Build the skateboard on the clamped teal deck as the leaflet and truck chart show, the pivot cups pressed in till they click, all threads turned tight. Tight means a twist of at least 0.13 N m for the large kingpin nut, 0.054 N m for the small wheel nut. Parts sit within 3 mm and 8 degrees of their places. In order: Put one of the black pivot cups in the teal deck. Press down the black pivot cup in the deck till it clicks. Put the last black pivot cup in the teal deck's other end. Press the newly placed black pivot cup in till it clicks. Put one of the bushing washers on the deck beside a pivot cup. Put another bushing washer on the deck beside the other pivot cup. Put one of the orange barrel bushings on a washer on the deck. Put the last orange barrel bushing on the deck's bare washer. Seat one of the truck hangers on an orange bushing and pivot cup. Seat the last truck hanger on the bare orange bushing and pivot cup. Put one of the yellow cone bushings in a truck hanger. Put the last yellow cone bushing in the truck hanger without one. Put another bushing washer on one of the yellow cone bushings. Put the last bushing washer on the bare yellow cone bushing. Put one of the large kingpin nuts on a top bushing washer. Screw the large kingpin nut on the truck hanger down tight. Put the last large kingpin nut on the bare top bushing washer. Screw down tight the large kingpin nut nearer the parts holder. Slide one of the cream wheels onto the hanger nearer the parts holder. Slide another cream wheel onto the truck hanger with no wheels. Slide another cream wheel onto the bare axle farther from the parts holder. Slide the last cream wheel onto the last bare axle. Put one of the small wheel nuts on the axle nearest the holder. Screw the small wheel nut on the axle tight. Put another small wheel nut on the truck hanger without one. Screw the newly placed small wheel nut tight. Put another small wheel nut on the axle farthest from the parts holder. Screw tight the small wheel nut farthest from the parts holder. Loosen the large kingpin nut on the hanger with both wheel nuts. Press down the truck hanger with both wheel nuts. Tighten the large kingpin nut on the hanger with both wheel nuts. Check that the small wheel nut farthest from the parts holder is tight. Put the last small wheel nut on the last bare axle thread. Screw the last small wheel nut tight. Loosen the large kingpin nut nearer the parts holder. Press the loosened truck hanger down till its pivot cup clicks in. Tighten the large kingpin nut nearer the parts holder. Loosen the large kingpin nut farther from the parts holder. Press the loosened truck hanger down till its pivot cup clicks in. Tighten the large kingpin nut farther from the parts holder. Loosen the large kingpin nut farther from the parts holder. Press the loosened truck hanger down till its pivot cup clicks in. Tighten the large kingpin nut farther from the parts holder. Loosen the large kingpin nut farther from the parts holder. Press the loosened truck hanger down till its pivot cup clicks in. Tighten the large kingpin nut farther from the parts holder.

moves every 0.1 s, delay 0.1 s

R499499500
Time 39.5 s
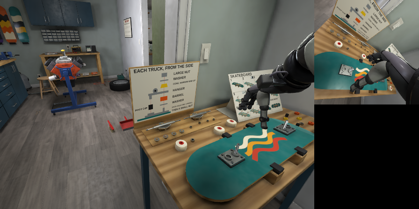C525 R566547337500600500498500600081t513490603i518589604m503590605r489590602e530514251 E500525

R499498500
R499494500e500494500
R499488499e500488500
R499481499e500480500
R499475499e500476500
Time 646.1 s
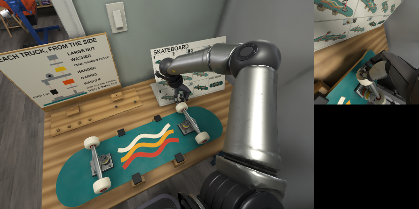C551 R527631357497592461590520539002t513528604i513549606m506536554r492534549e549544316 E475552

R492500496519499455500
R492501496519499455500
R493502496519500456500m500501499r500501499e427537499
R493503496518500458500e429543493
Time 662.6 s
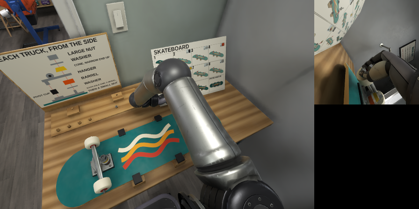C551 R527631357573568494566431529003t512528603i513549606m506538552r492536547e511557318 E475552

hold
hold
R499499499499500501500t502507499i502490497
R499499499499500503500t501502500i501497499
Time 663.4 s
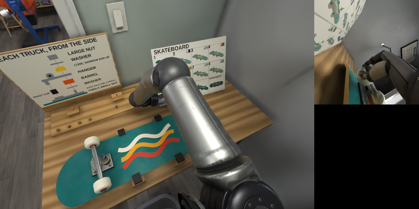C551 R526631357568573492571437532006t512526604i513551606m506538552r491536547e509556317 E475552

R507496502478501552500t500495500i499507499m500499504r500499504
R507497502477500556500m500498506
R507498502477500558500m499499507r500500505
R506499503477500558500t501499501m499500504r500499505
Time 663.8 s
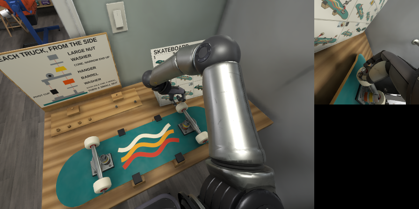C551 R527631357519593469592494540013t512522604i512557605m506537557r491535550e532543318 E475552

R506501503477500557500m500501503
R506503503476500557500m500500502r501499503
R506505502476500557500m500500502
R506505502476500557500m500500502
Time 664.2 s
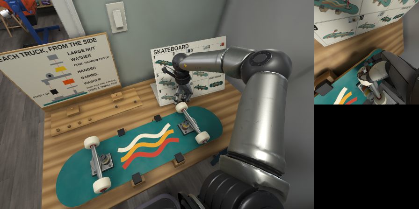C551 R527631357462574445573561531015t513521605i512559605m505537560r491534555e560549315 E475552

R505506502476501557500
R504507501478501555500
R502505500485501540500m500500501
hold
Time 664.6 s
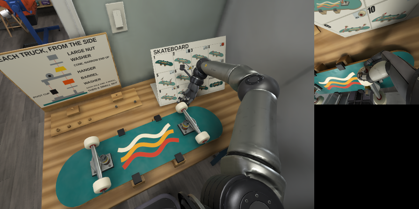C551 R528632357430520432521598507015t513521605i512559605m505537562r492534555e567567316 E475552

R499499499498500508500
R499499498
hold
hold
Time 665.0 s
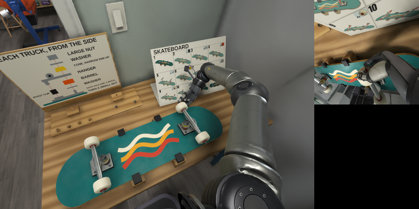C551 R528632358428509431509600504015t513521605i512559605m505537562r492534555e565574317 E475552

Rt500506500i500496500
R500499498500500499500
R500499498501500498500i500496500
Rt500506499i501495500
R499499498501500498500t500505499e503500499
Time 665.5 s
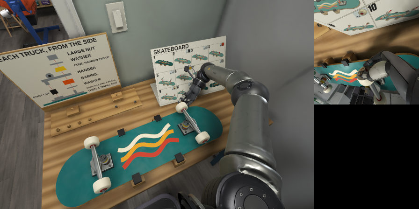C551 R528632357428509431509599504008t513526605i513555605m505537562r492534555e565574317 E475552

R499499499501500498500t500501499i501495500e504502497
R499499499501500497500i500495500e504503499
R500499499501500496500e505500496
R500497498505500488500t500499500i500497500
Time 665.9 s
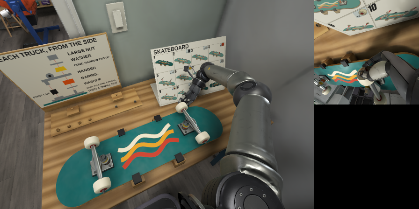C551 R528632357428512431512599505005t513526604i513550605m505537562r492534555e566574317 E475552

R500495497509500478500t500507498i501494498m500500499
R498493497514500469500t501516496i502488495m500500497r500500498
R497493497516500464500t502521493i503482492
R497493497517499461500m500500497r500500498e498466497
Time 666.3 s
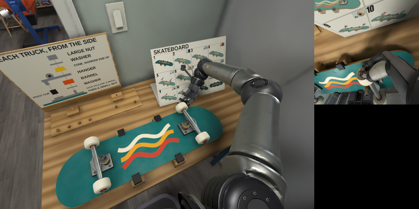C551 R528632357433532433531594513003t513527604i513548605m505537561r492534555e570568314 E475552

R496494498518500460500i502481492m500500497r500500498e489465500
R496495497518499459500i498485493r500500498
R498497498517500461500t502515494i499495497m500500497r500500498
R500498497512500472500i500494496r500500498
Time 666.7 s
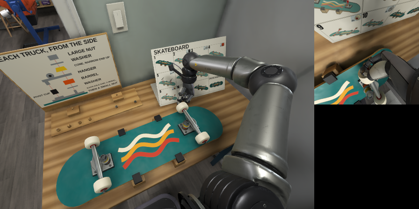C551 R527631357456570444568567530000t511533603i516536601m505537558r492534552e568557314 E475552

Ri501494497m500500497r500500498
R503500497502500494500r500500498
Rm500500498r500500498
R502501498t505515494i500494497m500501498r500501498
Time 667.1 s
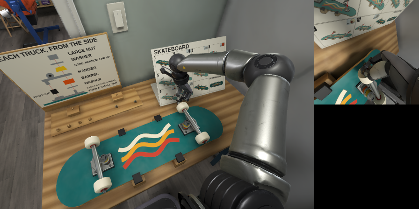C551 R527630357474584452582545536000t509534603i516535601m506537555r492534550e563551315 E475552

Rt504496502i498508505m500500508r500500506
hold
Rt504499501
Rt504511497i499502500m500500502r500500501
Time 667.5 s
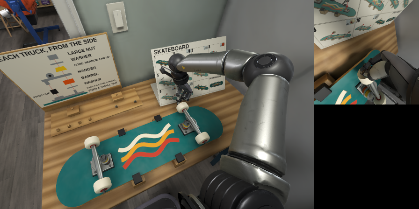C551 R527630357475584452582545536000t509530604i516534602m506537559r492534553e563551315 E475552

Rt505522493i501493496m500500497r500500498
R502501497498500502500t506519495i501496498m500500497
R502502497496500506500t504506499i499506502m500500499r499500500
R503503498494500511500t504492500i497518503m500500502r500500502
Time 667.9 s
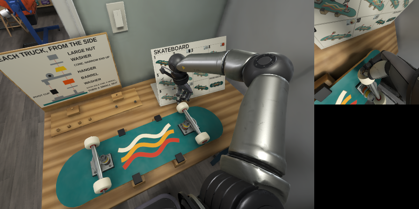C551 R527630357475584452582545536000t509533604i516535602m506537559r492534553e563551315 E475552

R504503498493500513500t504488500i497521503m500500503
R503502498494500514500t504488500i497524503r500500502
R503502498494500513500t501492500i497525504
R502502497495500510500t500497500i497521502
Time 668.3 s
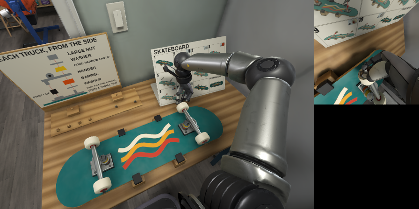C551 R527631358464577447575557533005t512524604i514546603m506537562r492534555e566554314 E475552

Ri499509501
R499499500i500498500
Ri501494500
Ri500494500
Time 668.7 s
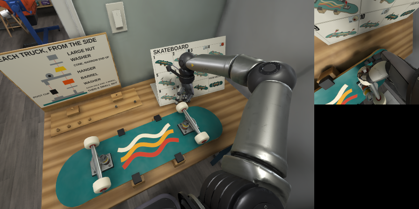C551 R527631357458572444570565530017t512521604i512564605m506537562r492534556e567556314 E475552

hold
Ri500498500
R501501499496500508500i500499500
R504503501489500525500
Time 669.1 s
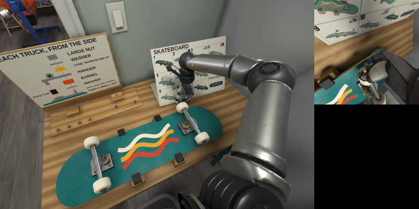C551 R527631357458571444570565530014t512521604i512558605m506537562r492534556e567556314 E475552

R506506502482500542500
R507507502478500552500
R505506502481501548500
R502503501489501532500
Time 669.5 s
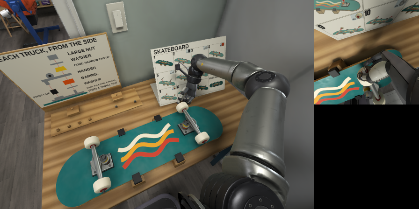C551 R528632358437541434541590516014t512521604i512558605m506537562r492534556e569565315 E475552

hold
R499499498499500505500
R499499498
R499499499
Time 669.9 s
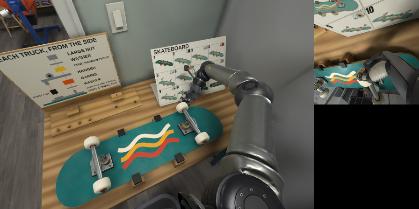C551 R529632358429515432514599506014t512521604i512558605m506537562r492534556e567573316 E475552

hold
Rt500503500i500496500
R499499498t500504500i500495500
R499499497500500499500t500504500i500495500
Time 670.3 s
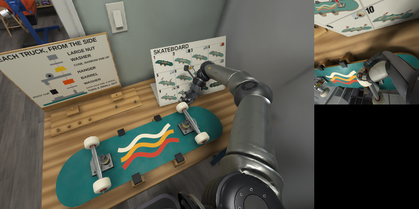C551 R529632358429515432514599506014t512521604i512557605m506537562r492534556e567573316 E475552

R500499498501500498500t500504500i501494500
R500498498t500504500i501494500
R499498499501500498500t500504500i501494500
R499499499501500498500t500504500i501494500
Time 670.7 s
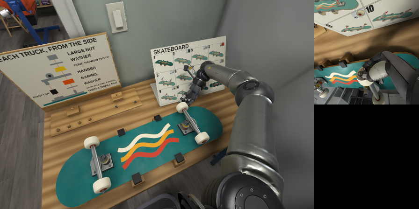C551 R529632358429516432516599507006t513526604i513551606m506537562r492534556e567573316 E475552

R499499499501500498500t500503499i500495498
R499499499501500497500t501511496i502488495m500500498r500500498
R499497498504500491500t502518493i503482492m500500497
R499495498507500484500t502520492i503482491r500500497
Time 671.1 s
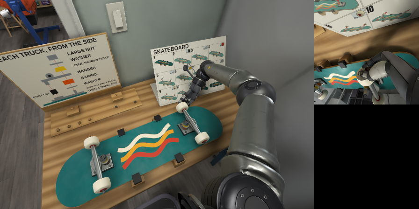C551 R529632358429518432518598508003t513527604i513548605m506537562r492534555e568572316 E475552

R499494498510500477500i503481492m500500497
R499494497511500473500t502516495i501484493m500500497r500500498
R501497498509500478500t503514495i499489495r500500498
R502499498506500487500t504514495i500489494m500500497r500500498
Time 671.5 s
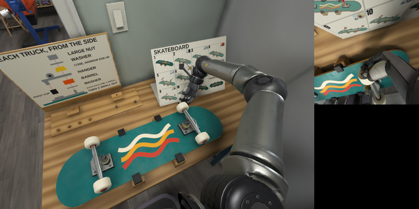C551 R528631357435539435538591516000t511532603i517540603m506537558r492534552e571565314 E475552

Rt503515494i499495497r500500498
Rm500500498r500500498
Ri501493497m500500498r500500498
Rr500501498
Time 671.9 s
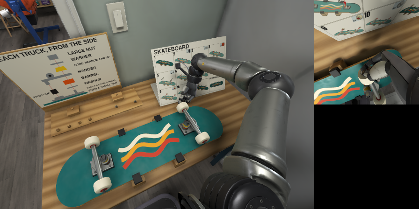C551 R528631358440549437548585521000t509532603i516535601m506537555r492534550e571563313 E475552

R503502497499500501500t506514495i501495498r500500499
R502503498497499506500t505505498i499505501m500500503r500500502
R502504498495499510500t504494501i497518504m500500505r500499505
R502504498494500513500t504490501i497523504r500499506
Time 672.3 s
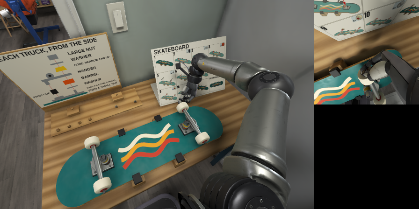C551 R528631358439548437547586521000t509531603i516535601m506537554r492534549e571563314 E475552

R502504498493500513500t503489502i497525505m500500505r500500505
R502503498494500512500t501492501i497525504m500500502r500500503
R501502497495499510500t500497500i497523503m500500502
Ri499511501m500500502
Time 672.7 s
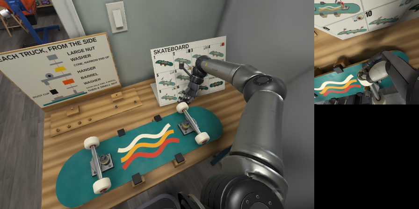C551 R528632358434534434534593514012t513521605i513554604m506537560r492534555e570567314 E475552

Ri500497500
Ri501492500
hold
hold
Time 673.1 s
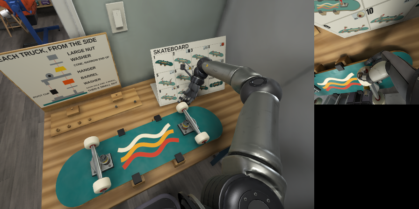C551 R528632358432529432529595512016t513521604i512561605m506537562r492534555e569569315 E475552

R500500499i500499500
R501500500t500505499i500495499r500500499
Rt500499500i499500500r500501500
Ri500501500r500501500
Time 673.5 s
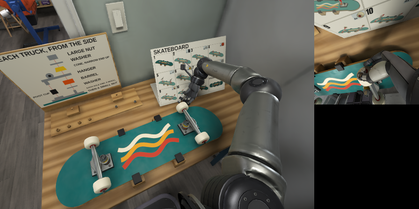C551 R528632358432529432529595512011t513523604i513556605m506537562r492534555e569569315 E475552

Rt500497501r500500501
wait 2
R499499498t500505500i500496500
R499498497501501499500t500506500
R500498497501501498500t500506500i500496500
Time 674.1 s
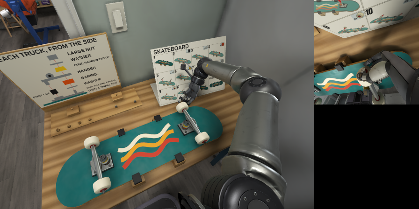C551 R529632358432529432529595512014t512521605i513558605m506537562r492534556e569569315 E475552

R500498498501500498500t500505500i500496500
R499499499501500498500t500504500i500496500
R499499499501500498500t500504500i500496500
R499499499501500498500t500499500i500495500
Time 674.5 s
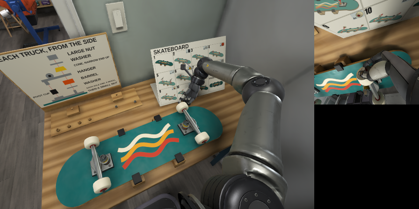C551 R529632358432531433530594513006t513527605i513553605m506537562r492534556e570568315 E475552

R500499499501500497500t500499500i500495500
R499498498504500491500t500502500i500499500
R498496497507500483500t501511497i501494497m500500499r500500499
R498494497511500476500t502519493i502487494m500500497r500500497
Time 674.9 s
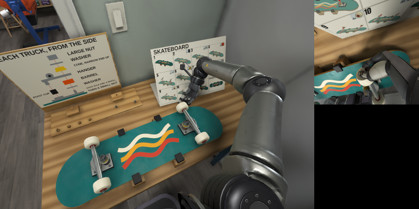C551 R529632357434535434534593514005t512526605i513549606m506537562r492534556e570567314 E475552

R497494497512500473500t502523491i503482492
R498496498509500479500t502520492m500500497
Rm500500497r500500498
Ri504481492r500500498
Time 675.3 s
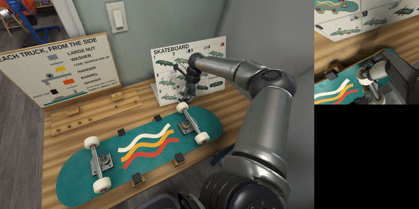C551 R529631357446559439557578525001t512530604i513550605m506537559r492534553e571560313 E475552

Rt503518493m500500497r500500498
hold
Rm500500497r500500498
R500499499501500499500
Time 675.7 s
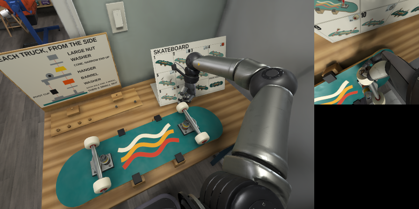C551 R528631357449561440560576526001t512530604i513550605m506537556r492534551e570560313 E475552

R500499498502500495500
R499498498504499491500m500501498r500501498
R498498498505499488500
R498498498506500487500
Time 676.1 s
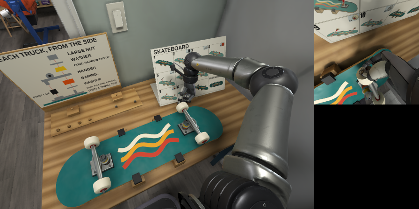C551 R529631357453566442564571528002t513530604i513549605m506538553r492534549e570559313 E475552

hold
Rr500501499
R500499499501500498500
hold
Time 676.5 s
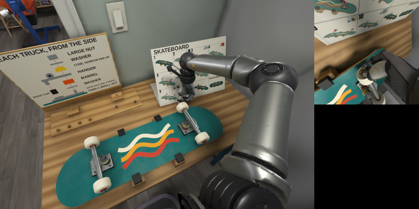C551 R528631357459572445571564530002t512530604i514550605m506538553r492535548e568556314 E475552

hold
R499499499502500496500
R499498498503500492500
R498498498505500489500
